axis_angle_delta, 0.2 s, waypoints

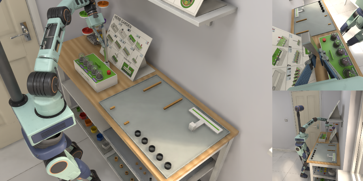R 510 287 210, -1 -62 -78, -100 0 1, 13. Base. Camera -151 -935 1058, 44 60 -67, 80 -60 0

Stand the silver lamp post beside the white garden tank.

position: 0.0 0.0 -0.6; rotation: 1.00 -0.09 -0.01 0.1; gripper: 0.0
base: 0.0 0.0 0.0
